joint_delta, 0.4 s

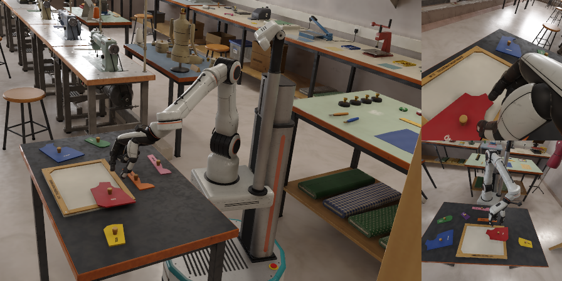R joints -41 2 109 -70 78 108, 572 226 897, 36 15 -92, 47 -88 4, 26, tips 21 33 177, 22 99 178, 9 62 105, -14 57 93, -30 56 84. Torso joints 294. Base. Camera 754 1751 1711, -31 -86 -40, -95 30 8

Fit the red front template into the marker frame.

R540469558547291463500t500500500i500499500m500500500r500500500l500500499 B500500500
